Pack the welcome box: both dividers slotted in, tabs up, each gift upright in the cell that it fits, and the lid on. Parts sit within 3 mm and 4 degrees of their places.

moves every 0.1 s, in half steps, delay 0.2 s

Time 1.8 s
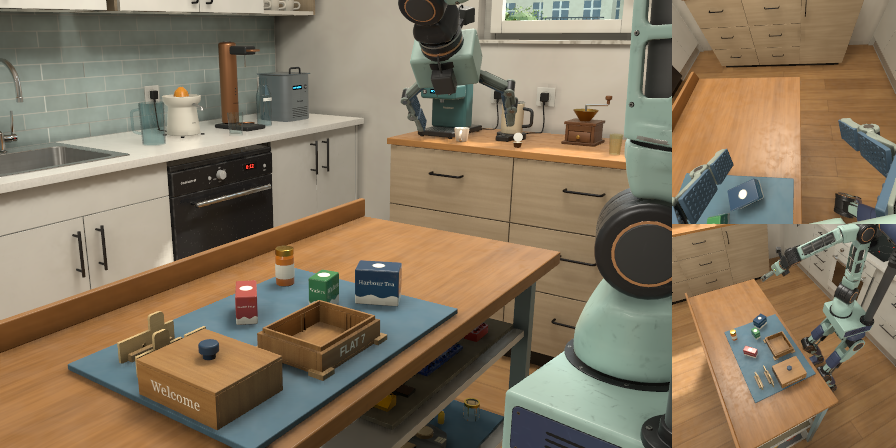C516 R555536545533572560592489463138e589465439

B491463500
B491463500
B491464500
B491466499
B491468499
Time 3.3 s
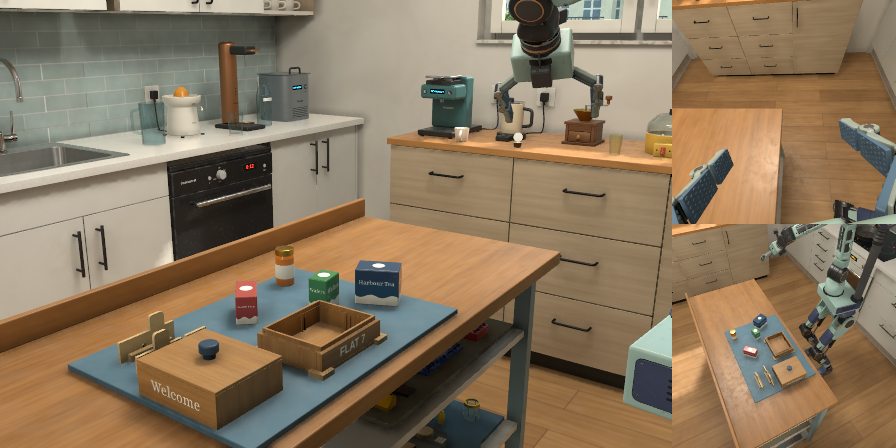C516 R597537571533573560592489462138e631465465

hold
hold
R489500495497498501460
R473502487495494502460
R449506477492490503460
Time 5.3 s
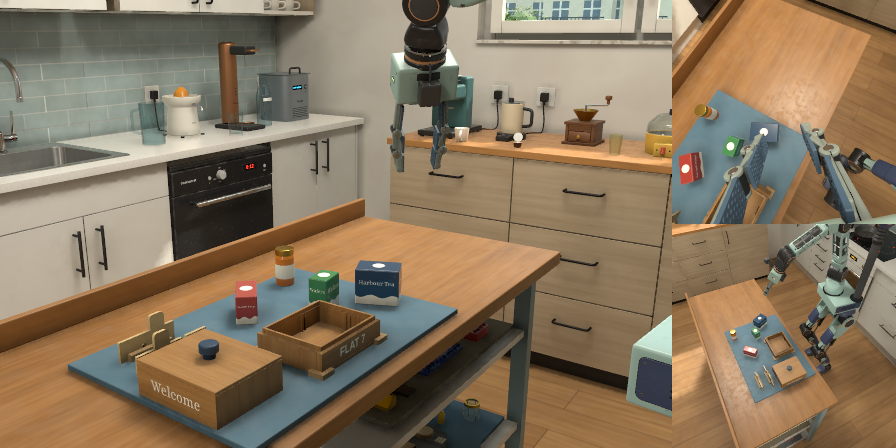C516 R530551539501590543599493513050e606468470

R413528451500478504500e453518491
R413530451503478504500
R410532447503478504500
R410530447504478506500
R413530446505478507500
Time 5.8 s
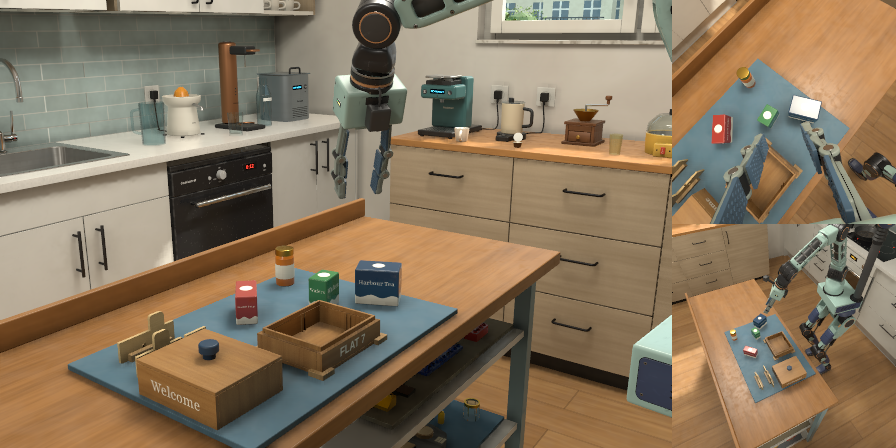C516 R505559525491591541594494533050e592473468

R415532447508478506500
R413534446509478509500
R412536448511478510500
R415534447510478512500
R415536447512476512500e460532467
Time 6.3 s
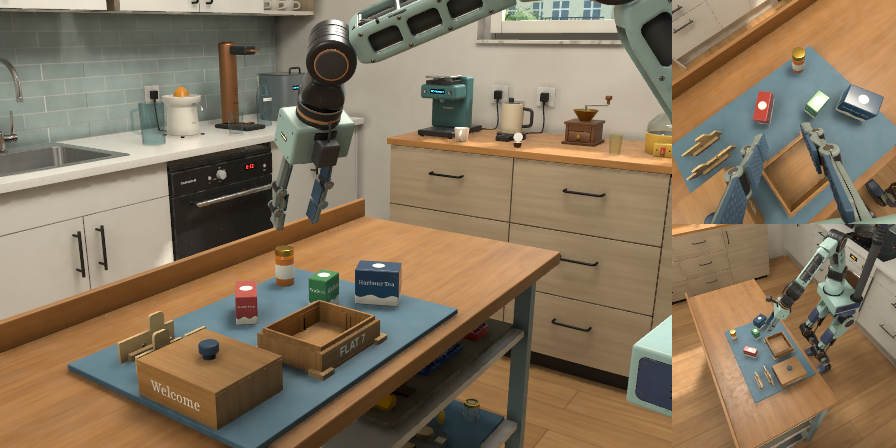C516 R480568510478587543586496551050e579481465

R414536449513476515500
R415538447513478515500
R415540450513478515500
R417542451512478517500
R423542453511478519500
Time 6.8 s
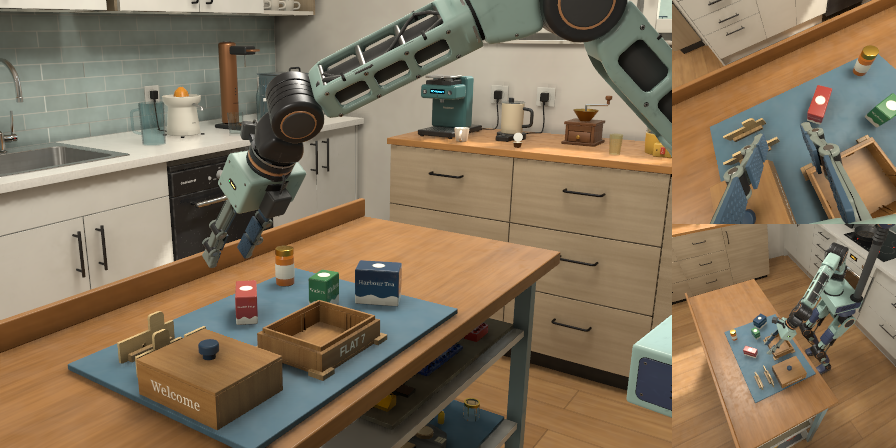C516 R456578496459579546573498568050e566491457

R433538460510482516500
R453526473505488512500
R472516484503492508500
R487506494
hold
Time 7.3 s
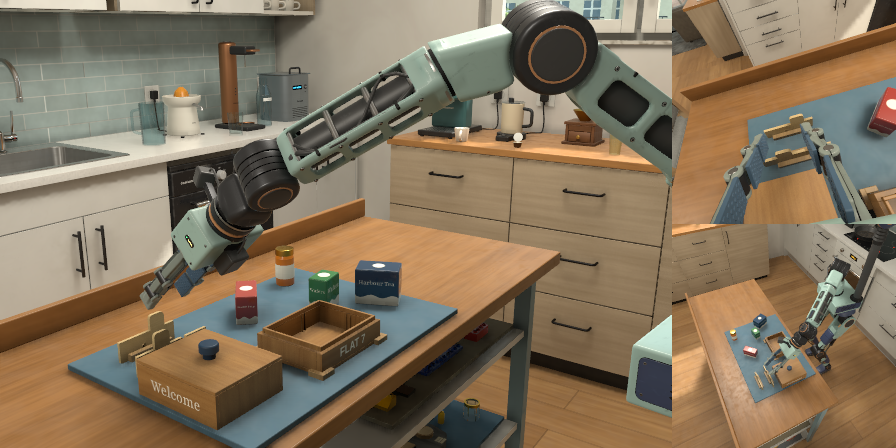C516 R437589484442568545561500579050e557503449

hold
hold
hold
hold
R501500503
hold
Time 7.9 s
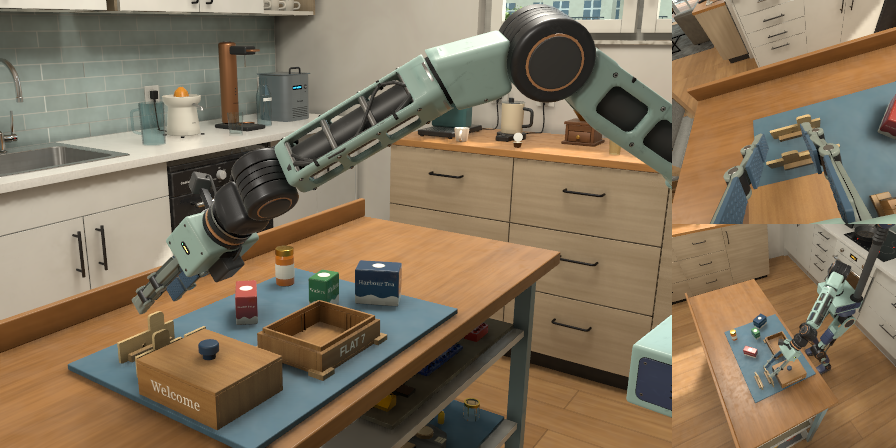C516 R435590483440567544559500581050e556505448

hold
hold
R500508500
R501520498
R500536496
R499544493500498500500
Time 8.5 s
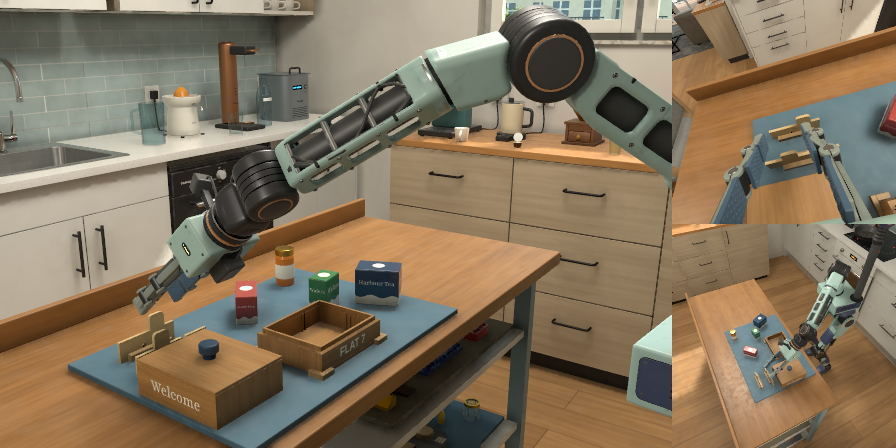C516 R436591484440567544559500581050e556505448

R501544494
R502538496
R500528500
R500522500
R500510500
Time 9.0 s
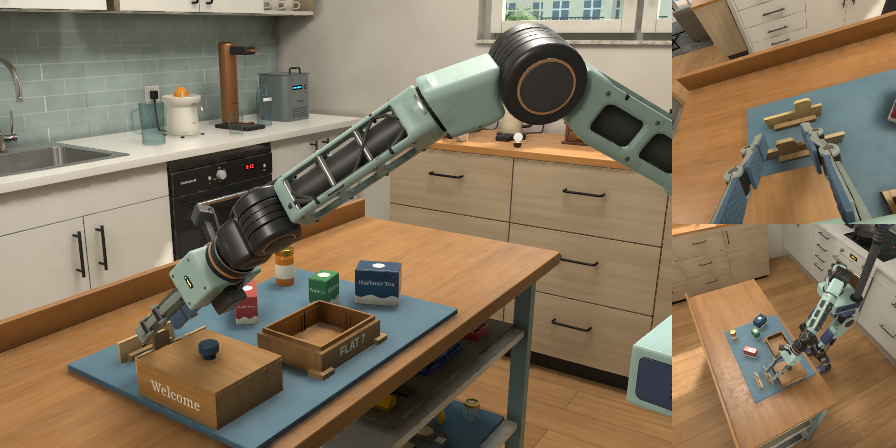C516 R436602482440567543559500581050e554510445

hold
hold
R500500500501500498469
hold
hold
hold
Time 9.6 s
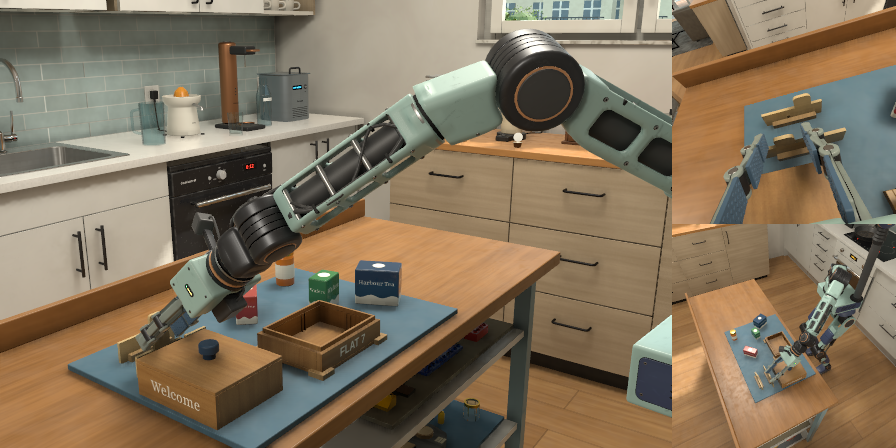C516 R436604483440567544559500581049e553512445

hold
hold
R500494500
R500480500
R500458500
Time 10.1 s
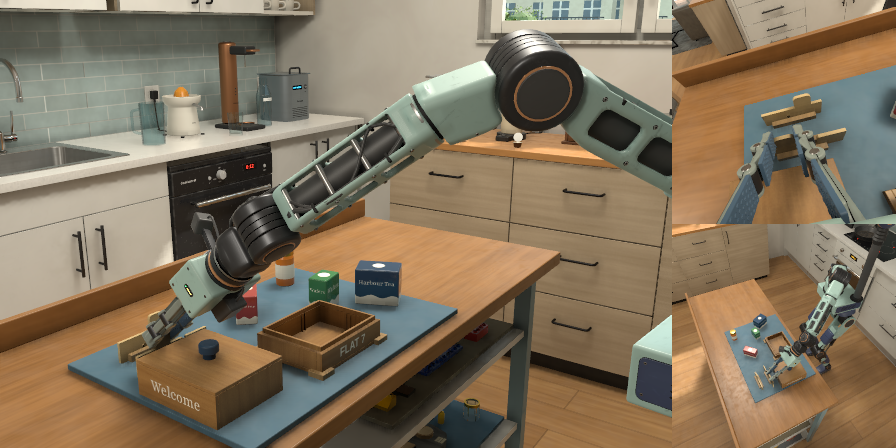C516 R436604483440567544559499581027e553512445

R500434500
R518430504e530454503
R551442509e547438490
R581462513e560430482
R598480519
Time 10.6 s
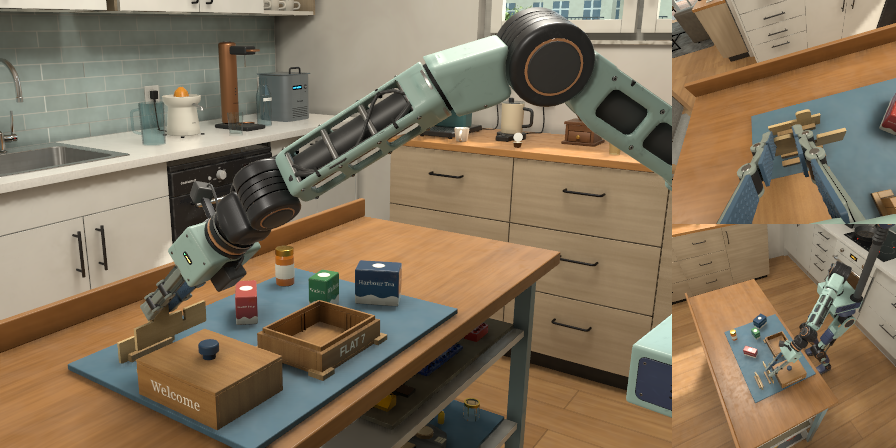C516 R437591483440567544559500581027e557504447

R606494521
R606502521
R608508521
R608512521
R604518520
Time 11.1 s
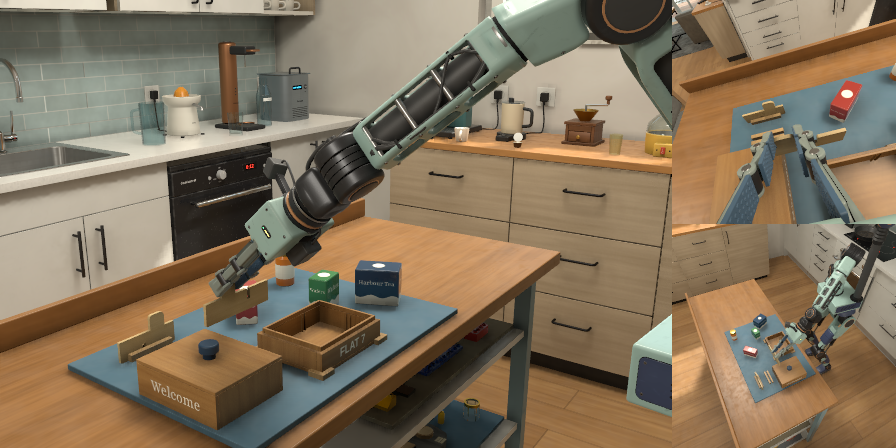C516 R463586487439567543558500581027e574488439

R594522517
R574518516
R548514512
R526510506500502500500
hold
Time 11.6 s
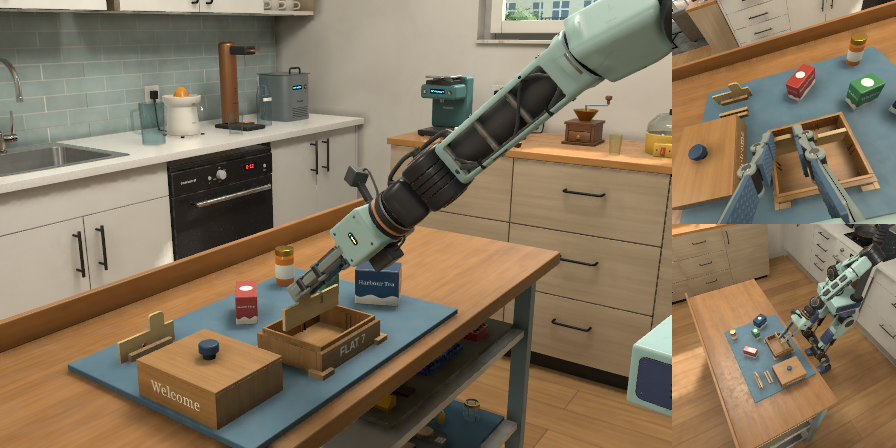C516 R489590492439567543558500581027e585490417

hold
hold
hold
hold
hold
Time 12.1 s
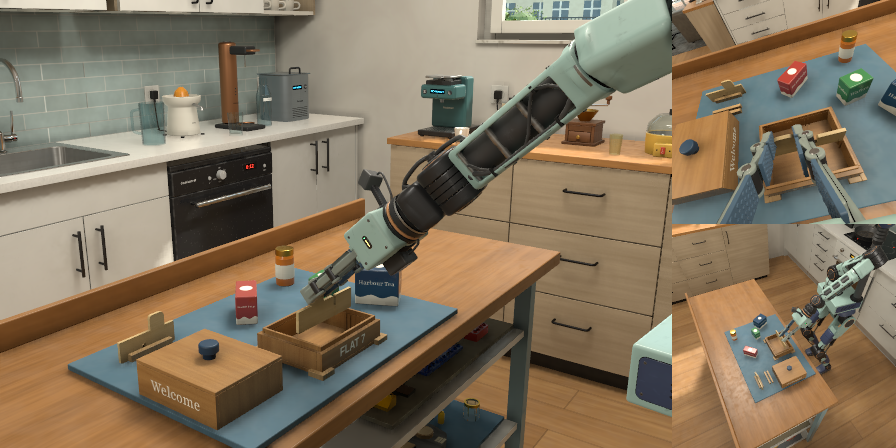C516 R493591493440567544559500581027e586492414

hold
R500502500
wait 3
R499500502501500498500
R497500505
hold
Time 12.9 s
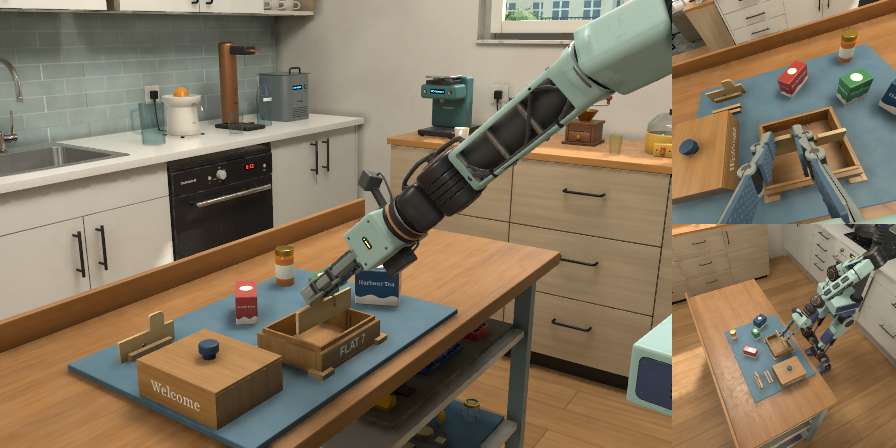C516 R493591493440567544559500581027e586493414

R499500502
R498506499
R500512500
R500514500
R500514500
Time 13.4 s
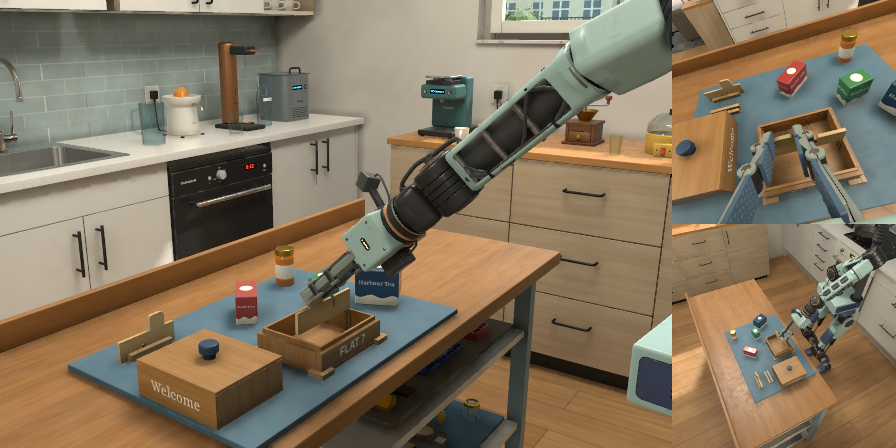C516 R492592494440567544559499581027e585493415

R500516500
R500516500
hold
R500502500
hold
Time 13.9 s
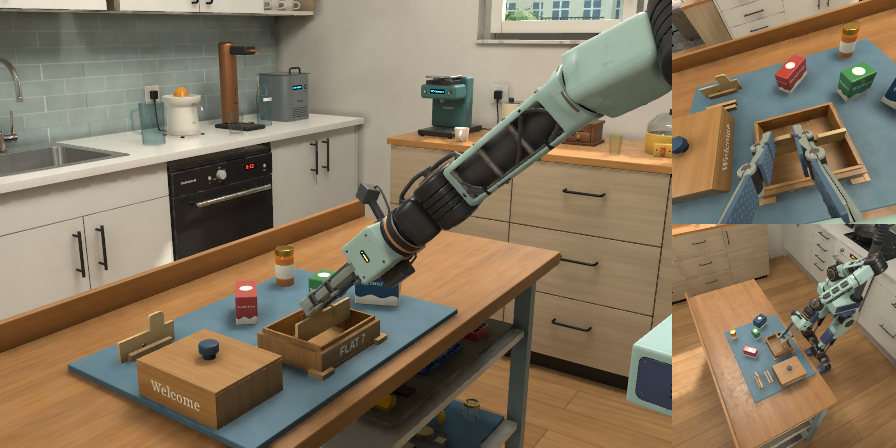C516 R492596494440567544559499581027e582498411

hold
R500512500
R500524500
R500528500
R500524500500498500510
